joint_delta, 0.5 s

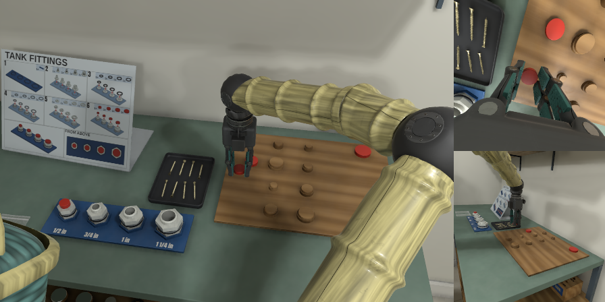R joints 130 33 45 99 -59 -68 45, 763 -173 85, 0 -1 -100, 4 -100 1, 29. Torso joints 506. Base. Camera -39 -262 869, 73 11 -67, 14 -99 -1

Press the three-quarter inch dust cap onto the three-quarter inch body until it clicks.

R512422536550531533615492 T499 B500500500
